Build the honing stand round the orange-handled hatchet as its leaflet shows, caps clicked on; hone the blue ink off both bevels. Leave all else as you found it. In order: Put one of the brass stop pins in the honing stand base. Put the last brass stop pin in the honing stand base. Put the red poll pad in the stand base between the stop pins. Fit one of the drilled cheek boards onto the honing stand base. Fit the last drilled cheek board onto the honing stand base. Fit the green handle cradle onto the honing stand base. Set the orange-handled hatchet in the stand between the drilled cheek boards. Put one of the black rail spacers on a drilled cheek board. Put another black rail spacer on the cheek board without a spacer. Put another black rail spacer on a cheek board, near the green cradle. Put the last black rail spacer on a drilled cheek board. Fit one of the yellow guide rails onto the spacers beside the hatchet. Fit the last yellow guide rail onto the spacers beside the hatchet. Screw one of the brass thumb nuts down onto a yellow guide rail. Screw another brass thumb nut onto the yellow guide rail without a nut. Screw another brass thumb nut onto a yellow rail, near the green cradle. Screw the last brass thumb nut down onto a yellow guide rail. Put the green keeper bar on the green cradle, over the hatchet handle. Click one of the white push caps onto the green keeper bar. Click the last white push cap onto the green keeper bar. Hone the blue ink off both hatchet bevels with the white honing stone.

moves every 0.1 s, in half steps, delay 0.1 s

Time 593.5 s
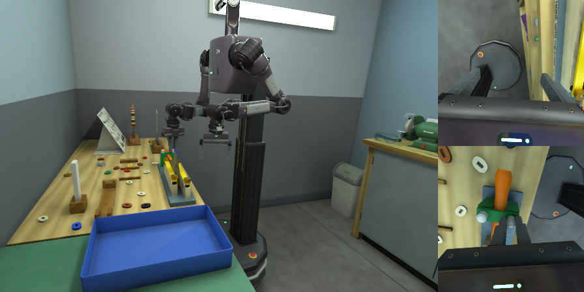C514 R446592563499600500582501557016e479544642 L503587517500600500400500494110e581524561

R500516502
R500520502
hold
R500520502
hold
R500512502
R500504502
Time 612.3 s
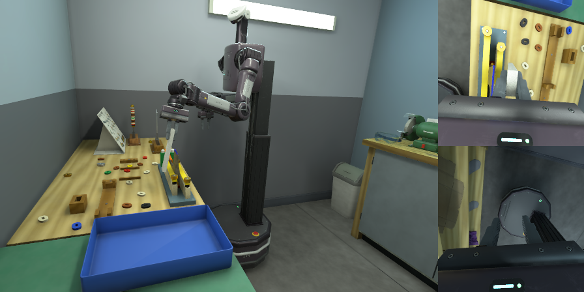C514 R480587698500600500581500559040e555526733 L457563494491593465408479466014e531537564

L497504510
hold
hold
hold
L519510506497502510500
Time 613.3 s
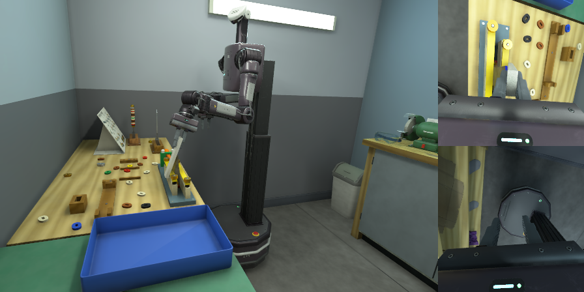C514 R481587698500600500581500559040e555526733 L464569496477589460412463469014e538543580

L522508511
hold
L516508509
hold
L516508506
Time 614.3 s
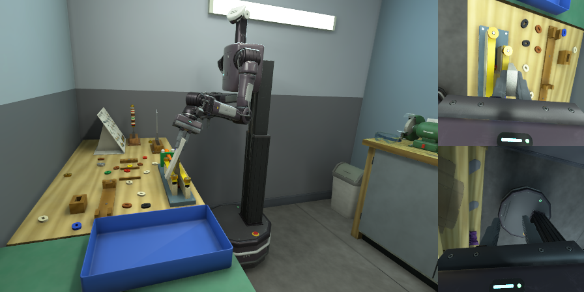C514 R480587698500600500581500559040e555526733 L467569491476588460413462469014e536543581

L509508529
L501508551
L499510562
L497510568
L495510570
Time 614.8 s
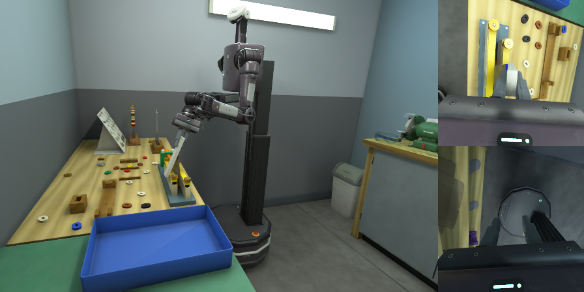C514 R480587698500600500581500559040e555526733 L463568501476588459413462469014e542543581

L495510567
L497510566
L500510558
L503512545
L513512516
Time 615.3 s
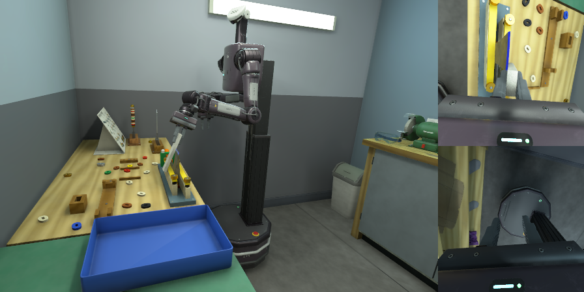C514 R480587698500600500581500559040e555526733 L459569514476588459413462470014e548542579

L525510487
L531510464
L535510453
L537510447
L540510444
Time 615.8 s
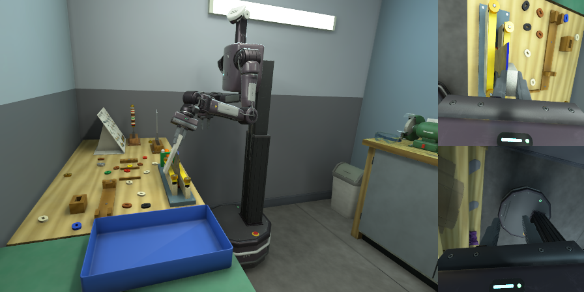C514 R480587699500600500581500559040e555526733 L462569503476588460412462470014e542543582

L538510446
L537510450
L535510456
L532508469
L521508497
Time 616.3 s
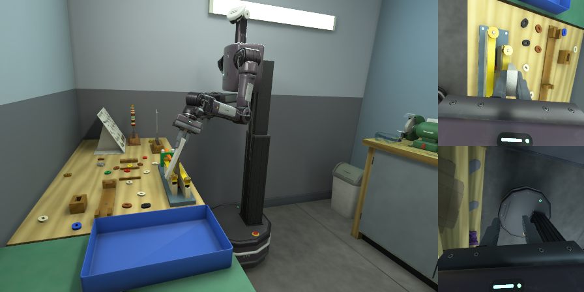C514 R480587698500600500581500559040e555526733 L467569491476589460413462469014e535543581

L511508528
L501508551
L496510563
L495510570
L495510570
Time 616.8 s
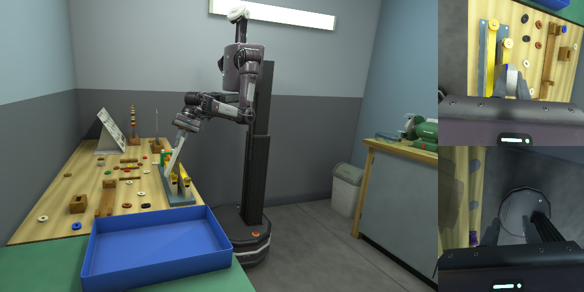C514 R480587698500600500581500559040e555526733 L463568501476588459413462469014e542543581

L495510567
L498510564
L500510555
L503512545
L513512516
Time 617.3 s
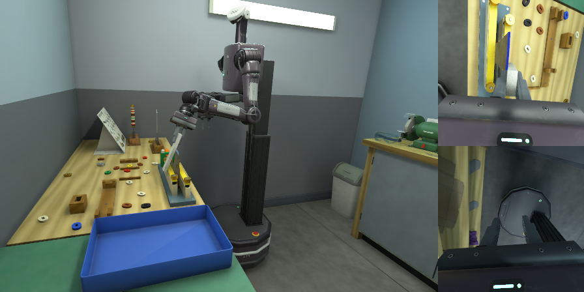C514 R480587698500600500581500559040e555526733 L459569514476588459413462470014e548542579

L523510488
L530510465
L535510453
L538510446
L540510444
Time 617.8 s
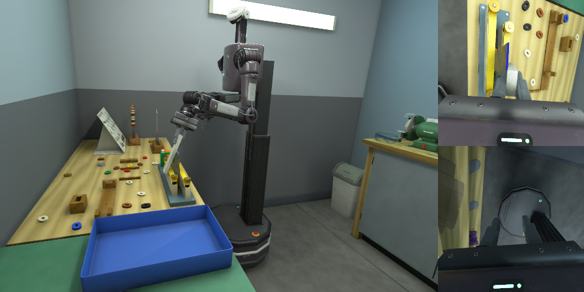C514 R480587699500600500581500559040e555526733 L462569505476588460412462470014e542543583

L538510446
L537510450
L535510456
L531508466
L526508482
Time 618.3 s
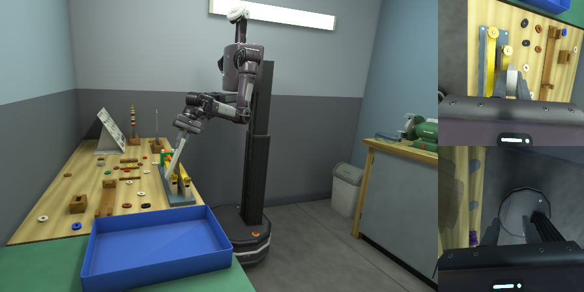C514 R480587698500600500581500559040e555526733 L467569490476589460413462469014e535543581

L521508497505498488500
hold
hold
L513508519
L507508535503498490500
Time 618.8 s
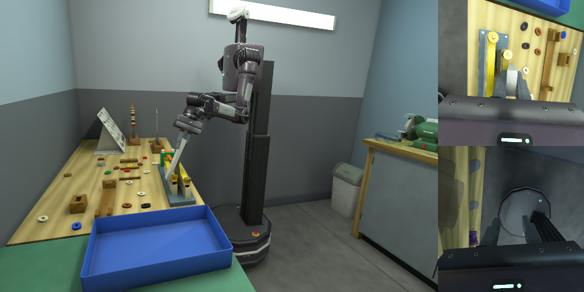C514 R480587698500600500581500559040e555526733 L467569491476588460413462469014e536543581

L500508552
L496510563
L495510570
L495510570
L495510567
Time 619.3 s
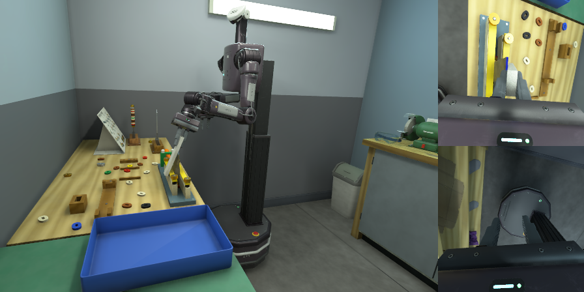C514 R480587698500600500581500559040e555526733 L462568504476588459413462469014e544543581

L497510566
L499510557
L503510545
L513512516
L523510485
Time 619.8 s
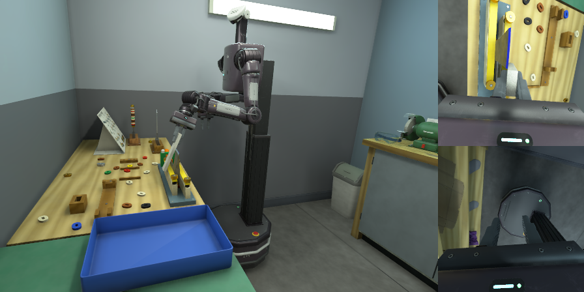C514 R480587698500600500581500559040e555526733 L459569514476588459413462470014e548543579

L530510465
L535510453
L537510447
L540510444
L538510446
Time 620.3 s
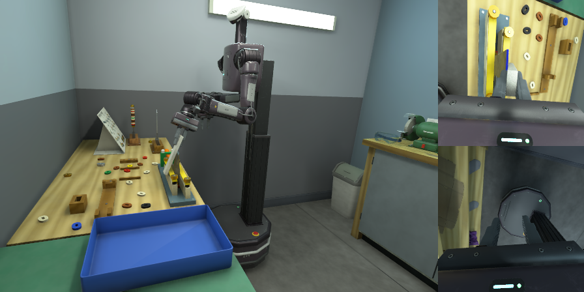C514 R480587699500600500581500559040e555526733 L463569501476588460413462470014e540543583

L537510450
L535508456
L531508466
L521508497
L509508526
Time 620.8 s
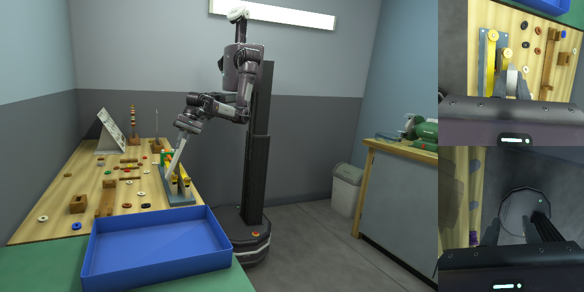C514 R480587698500600500581500559040e555526733 L467569492476588459413462469014e535543582

L501508551
L496510563
L494510569
L495510570
L495510567
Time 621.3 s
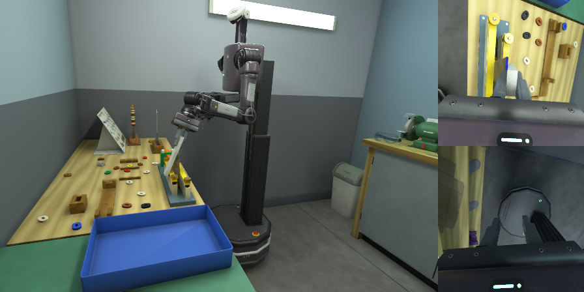C514 R480587698500600500581500559040e555526733 L462568504476588459413462469014e543543581

L496510563
L499510557
L503510545
L513512516
L522510487
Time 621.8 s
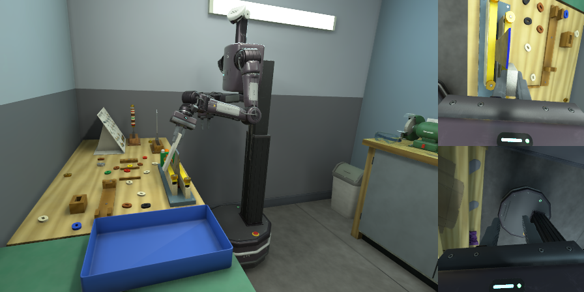C514 R480587698500600500581500559040e555526733 L459569514476588459413462470014e548543579

L530510465
L535510453
L537510447
L538510446
L538510446
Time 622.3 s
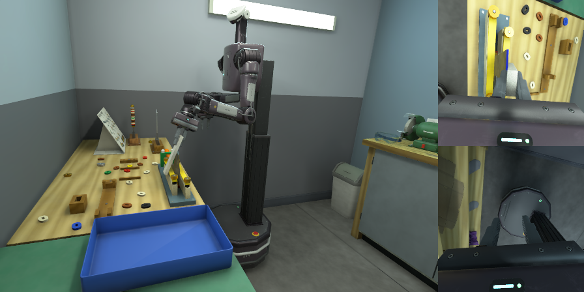C514 R480587699500600500581500559040e555526733 L463569501476588460412462470014e540543583

L539510449e488494471
L535508456e495494469
L533508465
L527508481
hold
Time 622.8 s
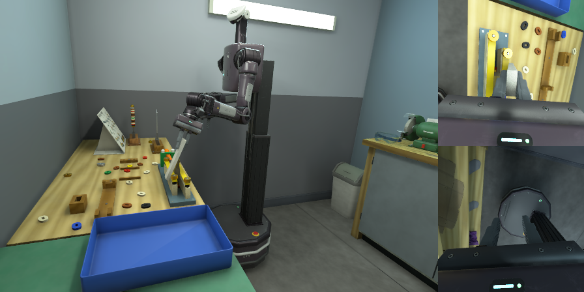C514 R480587698500600500581500559040e555526733 L467569490476588460413462469014e535543581

hold
L513508519
L506508536
L500510552
L498510561
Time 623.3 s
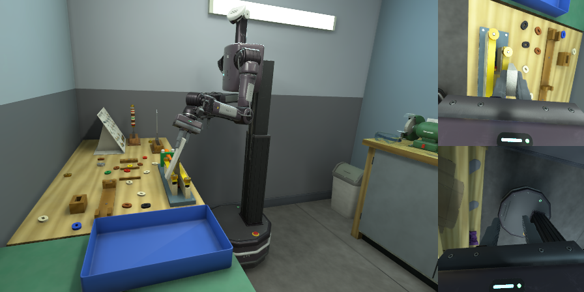C514 R480587698500600500581500559040e555526733 L465569495476588459413462469014e539543581

L495510570
L495510570
L495510567
L498510564
L500510558
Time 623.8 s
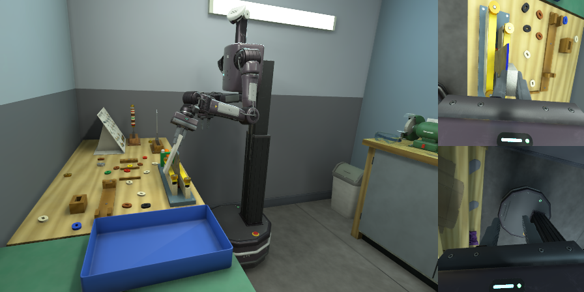C514 R480587698500600500581500559040e555526733 L460568510476588459413462470014e547543580

L503512545
L513512519
L522510493
L528510474
L531510464
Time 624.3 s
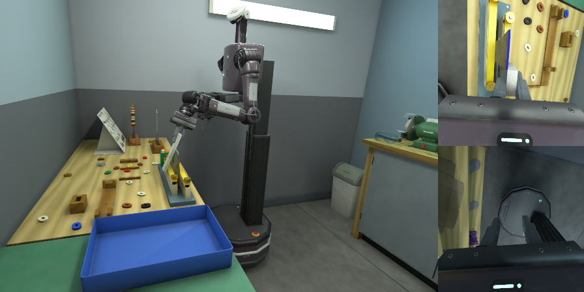C514 R480587699500600500581500559040e555526733 L459569512475588460413462470014e546543581

L534510458
L534510458
L523506461
L510502464
L501494464505498488500
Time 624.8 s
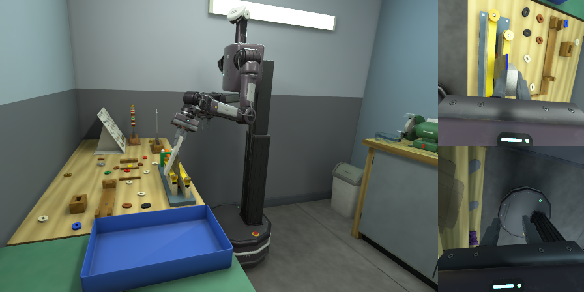C514 R480587698500600500581500559040e555526733 L463569500477589461412464469014e540543580

L492488467505498488500
L480482475503500487500
L473476485503502487500
L477476493505500488500
L484480497502500491500
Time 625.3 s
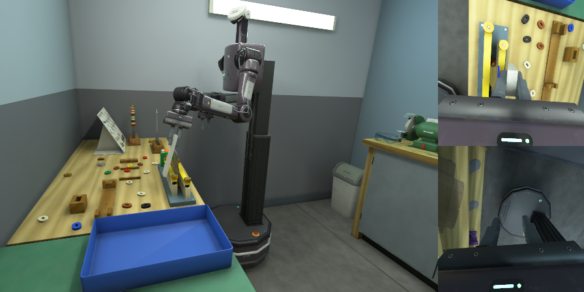C514 R480587698500600500581500559040e554526733 L458565494489593465409477467014e532538567

L493486499501500496500
hold
hold
hold
hold
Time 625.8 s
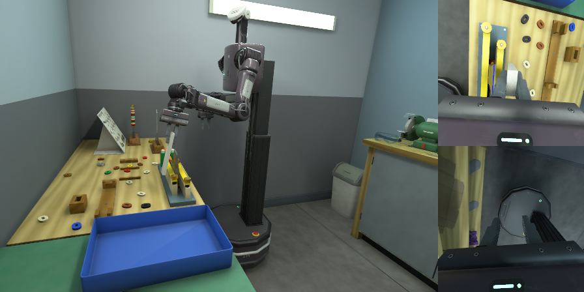C514 R481587698500600500581500559040e555526733 L457564493491593466408479467014e531537565

R500490503e497492500 L500486503e500490500
R502474501e498474499 L500470503e500472500
R503458503e497460503 L503456503e498460499
R503452503e492456512 L503448503e500456497
R502452504e491458513 L502446504e498456496
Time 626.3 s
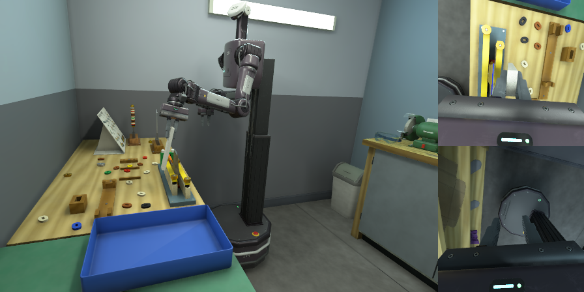C514 R481579698500600500581500559040e554518735 L456555493491593466408479467014e531529565

R500458503e496460502 L502454504e500458497
R502470501e506466481 L500468503e500460503
R502486501e506482481
hold
L503498503
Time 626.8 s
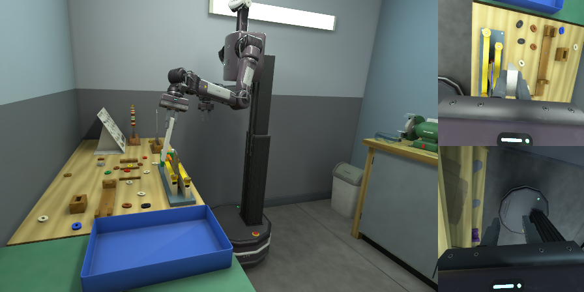C514 R481572698500600500581500559040e555511732 L456549494491594466408479467014e531522565

hold
hold
L520494480502500491500
L536496457506500484500
L540496450507500482500
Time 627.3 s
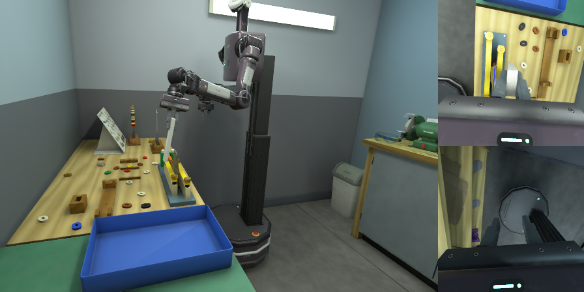C514 R480572699500600500581500559040e555511733 L460549489497595468407485467014e530520562

L539498460507500482500
L540496481505500485500
L537498506502500489500
L527510523503500487500
L514524533505500485500
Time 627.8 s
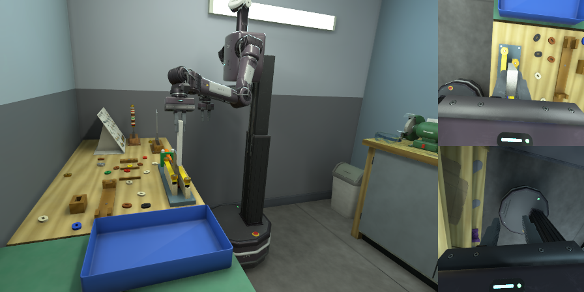C514 R481572698500600500581500559040e555511732 L470550485510596473406500466014e531518557

L507542548507500480500
L503554558508500475500
L503548552507500480500
L503532539505500485500
L503516524
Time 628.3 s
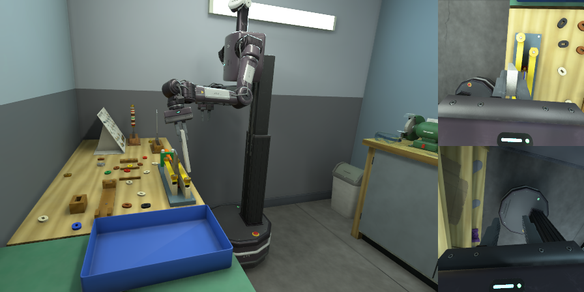C514 R480572698500600500581500559040e555511733 L470563498529593478408521467014e531518557

L502502510
L502496504500500500500
hold
L497498500501500498500
L481510497503500490500
